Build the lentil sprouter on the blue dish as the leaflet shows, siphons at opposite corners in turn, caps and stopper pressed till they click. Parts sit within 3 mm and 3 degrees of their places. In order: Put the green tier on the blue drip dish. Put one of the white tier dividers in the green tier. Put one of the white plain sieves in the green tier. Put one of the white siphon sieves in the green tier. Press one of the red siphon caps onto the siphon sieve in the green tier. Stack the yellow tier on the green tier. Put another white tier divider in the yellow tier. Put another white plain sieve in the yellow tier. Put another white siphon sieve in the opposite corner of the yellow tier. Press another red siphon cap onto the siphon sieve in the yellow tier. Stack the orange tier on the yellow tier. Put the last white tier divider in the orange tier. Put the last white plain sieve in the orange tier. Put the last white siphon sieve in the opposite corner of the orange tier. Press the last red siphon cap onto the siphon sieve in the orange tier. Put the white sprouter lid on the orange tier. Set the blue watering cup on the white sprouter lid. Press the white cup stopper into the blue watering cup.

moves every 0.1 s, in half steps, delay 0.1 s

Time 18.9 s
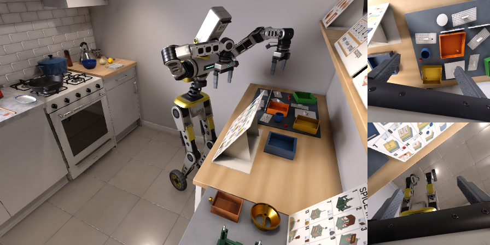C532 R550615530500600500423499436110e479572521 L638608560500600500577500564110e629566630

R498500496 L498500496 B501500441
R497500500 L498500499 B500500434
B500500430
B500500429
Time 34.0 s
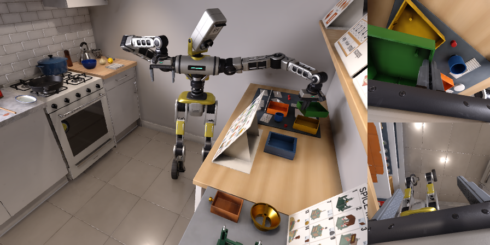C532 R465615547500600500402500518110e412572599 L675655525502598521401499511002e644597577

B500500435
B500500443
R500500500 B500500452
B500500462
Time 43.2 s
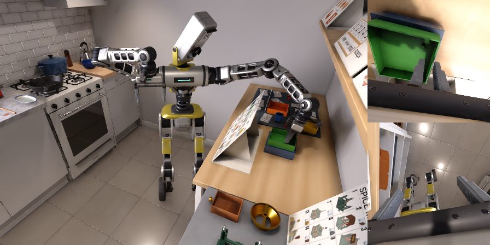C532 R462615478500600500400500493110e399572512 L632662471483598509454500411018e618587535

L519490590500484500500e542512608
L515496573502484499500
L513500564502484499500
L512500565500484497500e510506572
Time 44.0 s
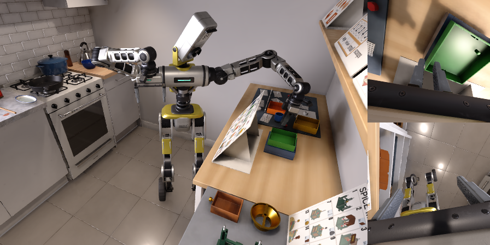C532 R462615479500600500400500493110e399572513 L639659504484599503480499402018e624584569

L525504606502466496500
L526504618502460496500
L526504621502458496500
L527506622501456494500
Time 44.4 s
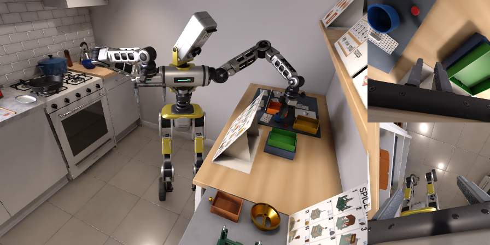C532 R462615479500600500400500493110e399572513 L644660527487599499507500400024e615573584

L527508622503454495500
L529508621503454495500
L529508621503456495500
L529510621503458495500
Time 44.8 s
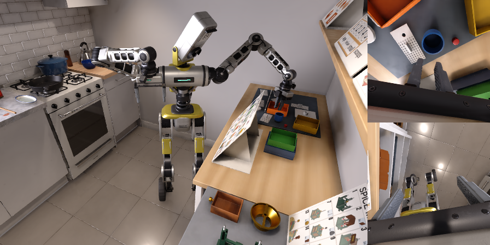C532 R462615479500600500400500493110e399572513 L650662554492600496540499408024e606568595

L527510622505458496500e475500539
L526512621505458496500e481508536
L526512621505460496500e484510531
L529514621505462496500e490516529
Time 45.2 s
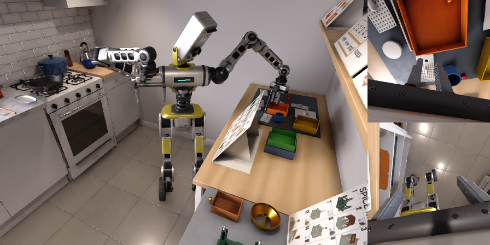C532 R462615479500600500400500493110e399572513 L656664580496600496567500426024e601569603

L529516621505464496500e497522528
L526518621505468496500e501530527
L525520619506472498500e504538527
L524524612504476499500
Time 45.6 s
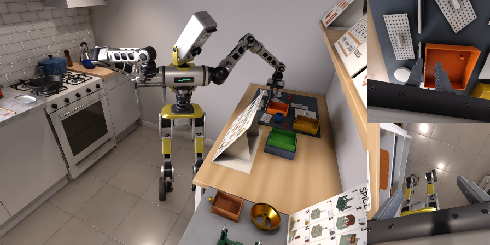C532 R462615479500600500400500493110e399572513 L662668610499600499585500448024e601576609

L522526600503480497500
L518526573502488499500
L511520545503494500500
L505512519503496500500
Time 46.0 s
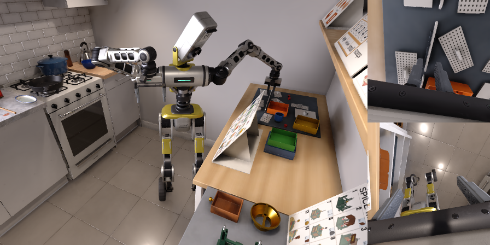C532 R462615479500600500400500493110e399572513 L666674627500600499590500457024e603586613

hold
hold
hold
hold
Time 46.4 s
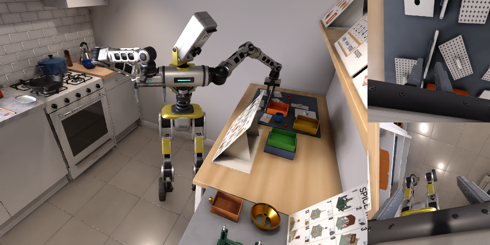C532 R462615479500600500400500493110e399572513 L666674628500600500591500458024e604586613

hold
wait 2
L502508499
L502518499500502500500
L503532500
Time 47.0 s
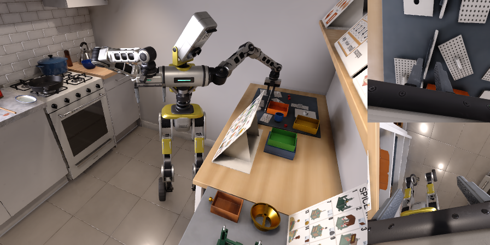C532 R462615479500600500400500493110e399572513 L666676627500600500591500458024e604587613

L503538500500502500500
L503534500
L501522502
L500510500
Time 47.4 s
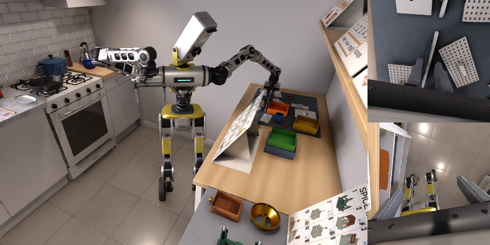C532 R462615479500600500400500493110e399572513 L667683627500600500590500457024e606592613

hold
hold
L500500500500500500476
hold
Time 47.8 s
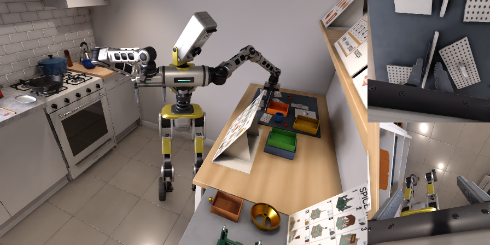C532 R462615479500600500400500493110e399572513 L667683627500600500590500457005e606592613

hold
hold
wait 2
L500486500
L499468498
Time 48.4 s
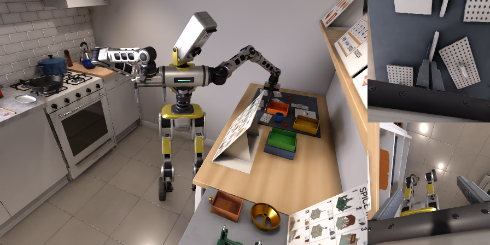C532 R462615479500600500400500493110e399572513 L667683627500600500590500457003e606591613

L497444487500502500500
L495430468499506498500
L491430435500514500500
L488438406498524501500e481440477
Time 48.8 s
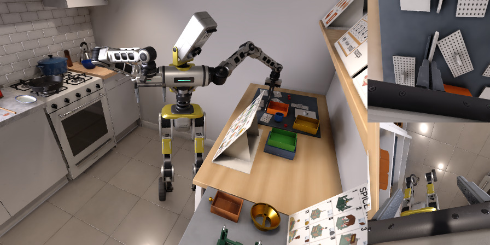C532 R462615479500600500400500493110e399572513 L665669620501600500588500452003e602580610

L489452388498530501500e487450474
L489464382498534501500e493460469
L490474380498538501500e501468466
L491478378500540500500e505476468
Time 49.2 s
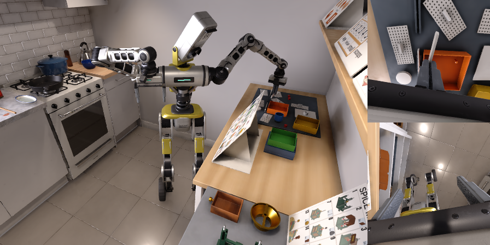C532 R462615479499600500400500493110e399572513 L663661598500600500575500434003e601570603

L490482380500542500500
L487486379498544501500
L484488379498546501500
L480492377497548500500
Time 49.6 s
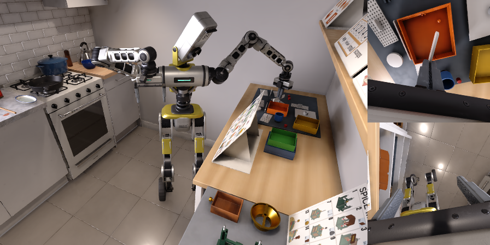C532 R462615479500600500400500493110e399572513 L660656568500600501546501411003e604567596

L474494379497548500500
L470496380500548500500
L465498384500546500500e527510463
L462500384498544501500
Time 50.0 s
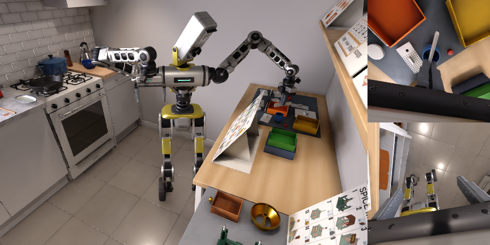C532 R462615479500600500400500493110e399572513 L655655545500600501516501401003e609567587

L458502385498542501500
L455504384500540500500
L455506384499538498500
L456506386497536500500
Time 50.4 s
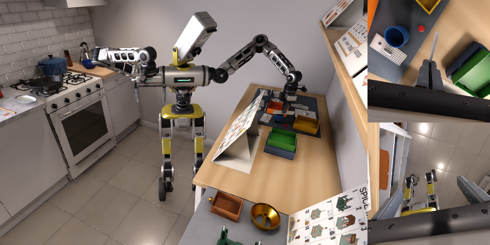C532 R462615479500600500400500493110e399572513 L645656516500600501480501402003e616571575

L456510386498534501500
L459514386498530501500
L465520394497524500500
L473522406497520500500
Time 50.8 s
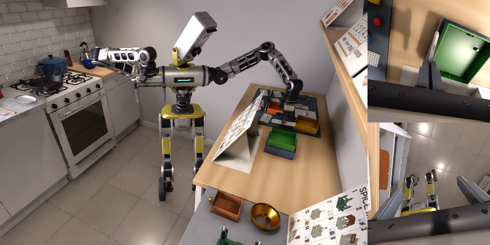C532 R462615479500600500400500493110e399572513 L637659495500600501460501408003e621580558

L481522433499514498500
L489518458
L495508481498502501500
L501502494
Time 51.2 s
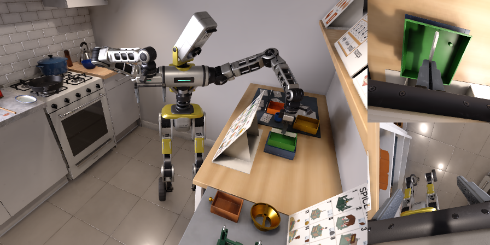C532 R462615478500600500400500493110e399572513 L633663482500600501453500412003e621582548

hold
hold
hold
L500502500
L500506500
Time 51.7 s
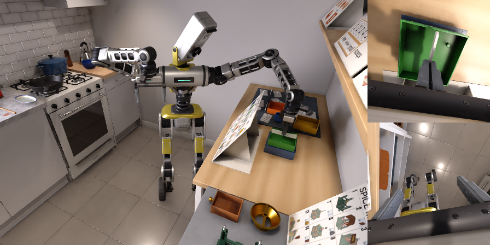C532 R462615479500600500400500493110e399572513 L633664482500600500453500412003e621582548

L502510499
L500512500
L500512500499498498500
L500512500
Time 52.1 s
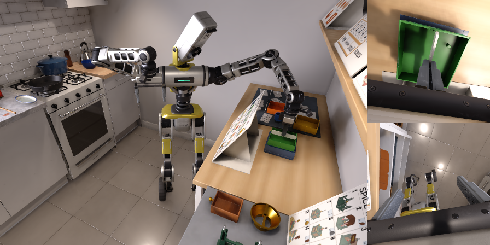C532 R462615479500600500400500493110e399572513 L633666482500600500453500412003e621583547

L500510500500500500500
L500510500
L500510500
L500512500
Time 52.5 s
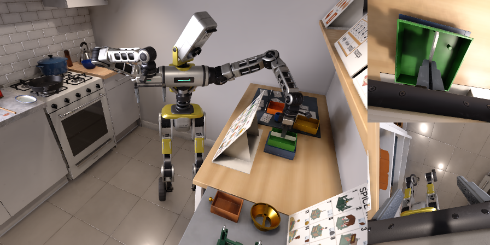C532 R462615479500600500400500493110e399572513 L633668482500600500453500412003e621584547

L500512500
L500510500
L500510500
L500510500
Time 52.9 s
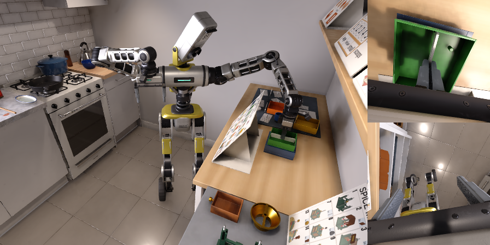C532 R462615479500600500400500493110e399572513 L633670482500600500453500412003e621585546

L500510500
L500510500
L500506500
L500502500
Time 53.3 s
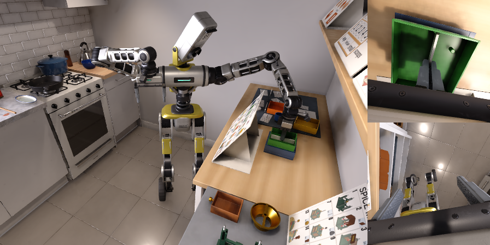C532 R462615479500600500400500493110e399572513 L633672482500600500453500412003e622585545

hold
hold
L500502500500500500515
hold
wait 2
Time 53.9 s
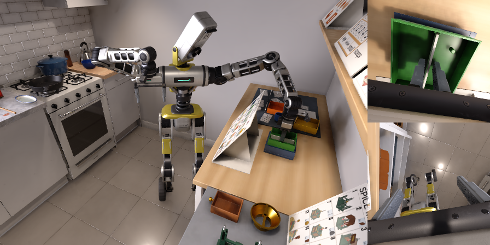C532 R462615479500600500400500493110e399572513 L633673482500600500453500412018e622585545

L500492500
L500476500
L501460502
L503448507
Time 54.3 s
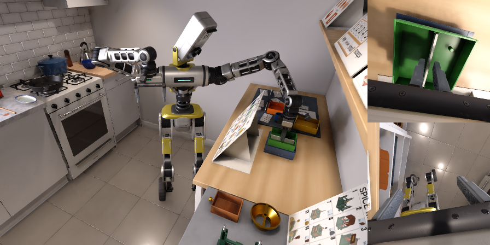C532 R462615479500600500400500493110e399572513 L633667482500600500453500412018e621584547

L512450531500494500500
L526464569500486500500
L535480597500474500500e501484590
L538490611500462500500e487470585
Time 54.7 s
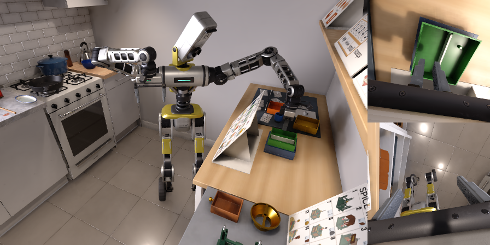C532 R462615479500600500400500493110e399572512 L638660495500600499463499407018e622580562

L539496615503452500500e477460576
L541500616503446500500
L545502618500440500508
L545502618500436500500
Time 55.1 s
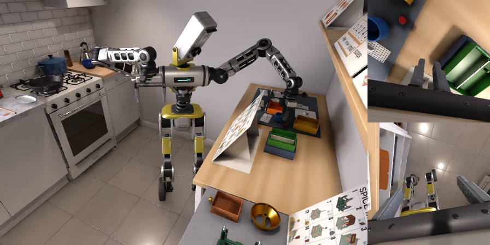C532 R462615479500600500400500493110e399572513 L648660524500600499508499400026e616572577

L543504617503434500500
L542506615503432500500
L542508615500430500500
L542508615500428500500
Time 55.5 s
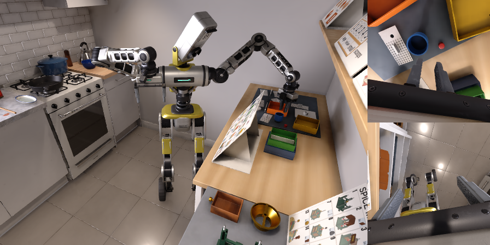C532 R462615479500600500400500493110e399572513 L656661546500600499552499414026e610568586

L542508615502428499500
L542510615503430500500
L542512615501432502500e502516524
L542516615500434500500e507524525
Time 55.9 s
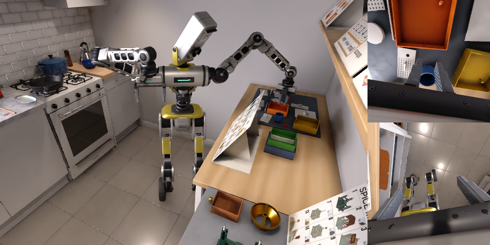C532 R462615478500600500400500493110e399572513 L665663571500600499588500453026e608569591

L542516615502436499500e511528520
L541516614502440499500e515534519
L541520614500444500500e521544519
L541522614501450502500e524556519
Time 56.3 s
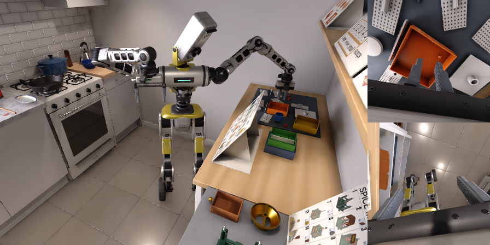C532 R462615479500600500400500493110e399572513 L674667597500600499600500498026e611577596

L540526606503458500500
L538528598502466499500
L529528577502476499500
L518524547502486499500
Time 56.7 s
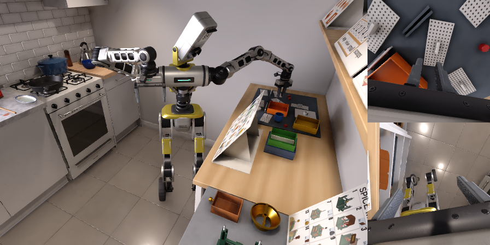C532 R462615479500600500400500493110e399572513 L682673618500600499597500525026e617592600

L510516522502494499500
L503506507
hold
L500500500500500500500
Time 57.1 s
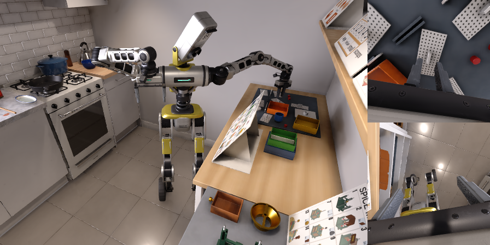C532 R462615479500600500400500493110e399572513 L683675621500600500596500527026e618596600

hold
hold
L500510500
L500520500
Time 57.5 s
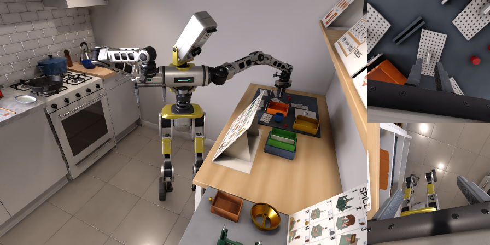C532 R462615479500600500400500493110e399572513 L683675621500600500596500527026e618597600

L502532499
L503538500
L502534499
L500524500
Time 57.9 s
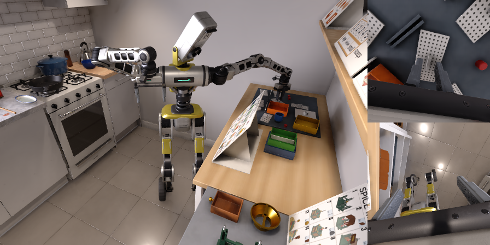C532 R462615479500600500400500493110e399572513 L683683621500600500596500527026e619602600

hold
hold
L500500500
L500500500500500500474
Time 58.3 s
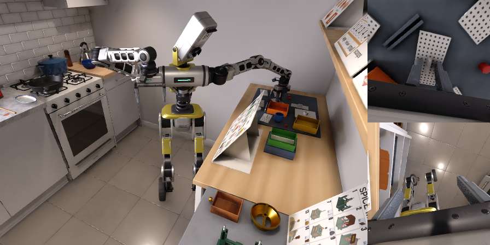C532 R462615479500600500400500493110e399572513 L683684621500600500596500527026e619603600

hold
L500500500
hold
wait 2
L500486500e497494505
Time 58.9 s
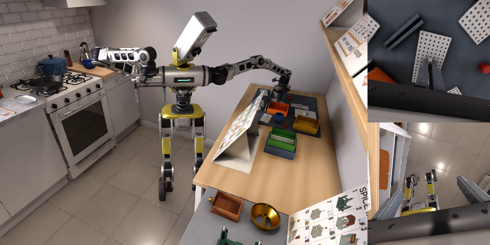C532 R462615479500600500400500493110e399572513 L683684621500600500596500527005e619603600

L499466496e492476506
L490440482500508500500
L484422461500520500500
L477420434500532500500
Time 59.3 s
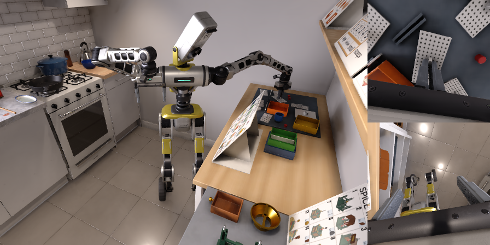C532 R462615479500600500400500493110e399572513 L682672616501600500598499521005e616591600

L468430410498542501500
L464446395498552501500
L460458388498558501500e469438487
L459470384498562501500
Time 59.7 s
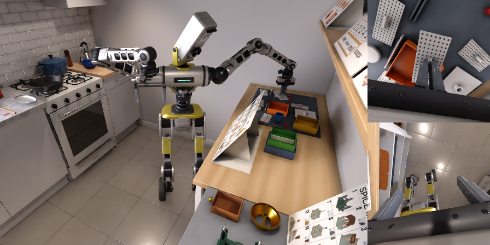C532 R462615479499600500400499493110e399572513 L674660595500600501599500483005e609573596

L459478384498564501500
L459486384498568501500
L458490385498570501500
L458494385498572501500e500492484
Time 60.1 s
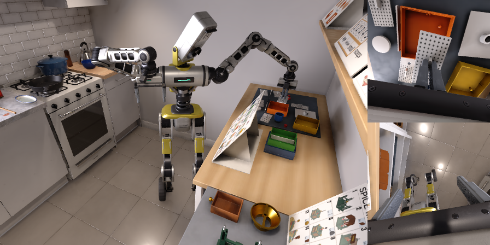C532 R462615479499600500400500493110e399572512 L664656566500600500573500432005e606567592

L458496382498572501500e507500484
L458500382500570500500e515506477
L459504384500570500500e523510471
L459506384498568501500
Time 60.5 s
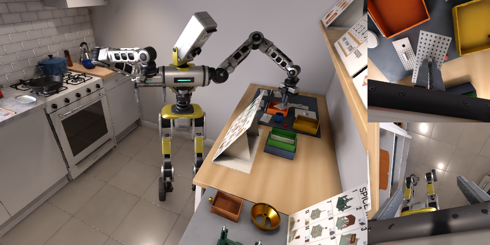C532 R462615479500600500400500493110e399572513 L656656543500600501534501406005e609567586

L459508384498566501500
L458510382498562501500
L459512384497558500500
L459514384497554500500
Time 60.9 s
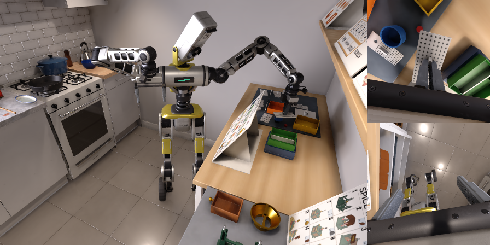C532 R462615479500600500400500493110e399572513 L646658515500600500481500402005e617573576

L461516385500548500500
L463518394500538500500
L467520406497530500500
L476516429497520500500
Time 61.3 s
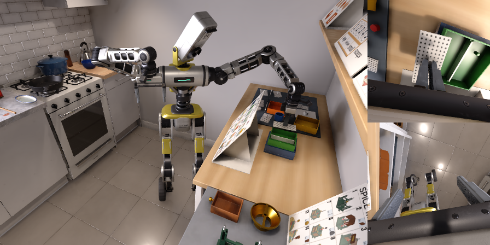C532 R462615478500600500400500493110e399572513 L639662495500600501457501410005e623584561

L486512457497510500500
L494506479
L498500494498500501500
hold
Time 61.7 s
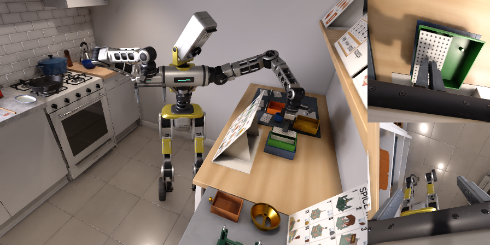C532 R462615479500600500400500493110e399572513 L637664489500600500453500412005e624586556

hold
L500502500
L500504500
L500508500
L500510500
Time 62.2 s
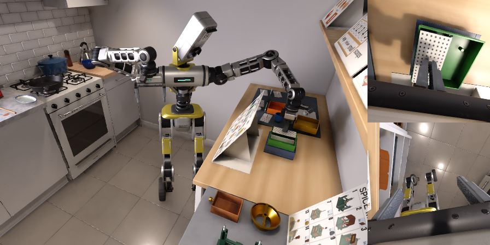C532 R462615479500600500400500493110e399572513 L637665489499600500453500412005e624586556

L500510500
L500510500
L498512501
L498512501
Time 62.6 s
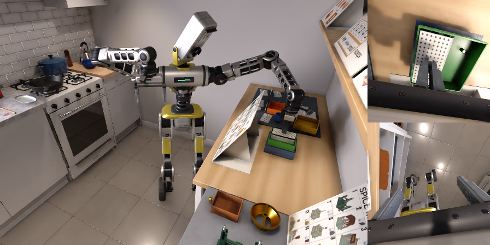C532 R462615479500600500400500493110e399572513 L637667489499600500453500412005e624587555

L500512500
L502510499
L502510499
L500510500
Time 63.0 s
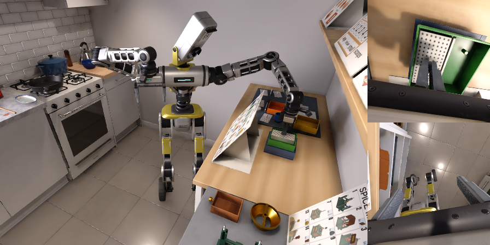C532 R462615479500600500400500493110e399572513 L637670489499600500453500412005e625588555

L500512500
L498512501
L500512500
L500510500
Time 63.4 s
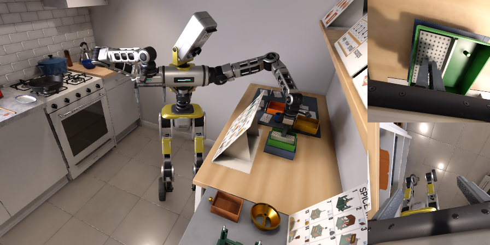C532 R462615479500600500400500493110e399572513 L637672489499600500453500412005e625589554

L500510500
hold
hold
L500502500
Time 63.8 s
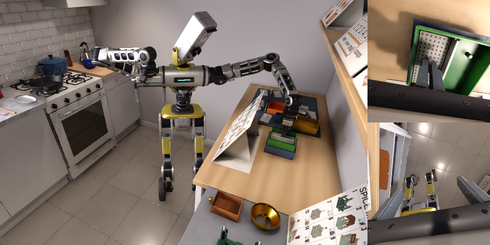C532 R462615479500600500400500493110e399572513 L637673489500600500453500412005e625589554

hold
L500502500500500500513
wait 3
L500498500
L500486500
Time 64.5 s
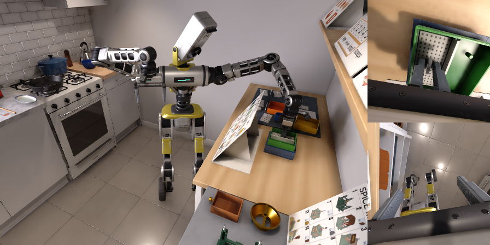C532 R462615479500600500400500493110e399572513 L637674489500600500453500412018e625589554

L500470500
L500456500
L501448507
L502456534502490499500
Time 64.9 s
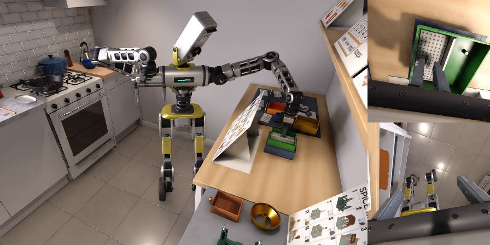C532 R462615479500600500400500493110e399572513 L637665490500600500453500412018e624586556

L505472566502478499508
L505486591500460500500
L505492607500442500500
L505496617501428502500
